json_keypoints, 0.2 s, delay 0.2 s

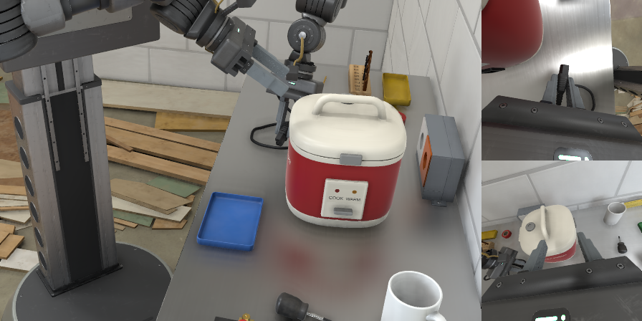R 579 158 1157, 53 63 -57, 76 -65 0, 60. L 426 317 930, 16 -32 -93, -91 -41 -2, 18. Camera 1301 -464 1606, -67 51 -54, 58 81 4
{"right": {"points": [515.0, 82.5, 1224.8, 548.8, 183.6, 1156.8, 609.4, 132.0, 1156.8]}, "left": {"points": [406.1, 355.7, 1041.6, 408.5, 309.0, 929.4, 442.9, 324.5, 930.0]}}

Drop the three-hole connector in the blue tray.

{"right": {"points": [503.3, -11.4, 1225.7, 536.7, 89.6, 1157.3, 597.4, 38.1, 1157.2]}, "left": {"points": [409.0, 273.8, 1086.3, 403.6, 247.6, 968.9, 423.3, 250.7, 969.0]}}
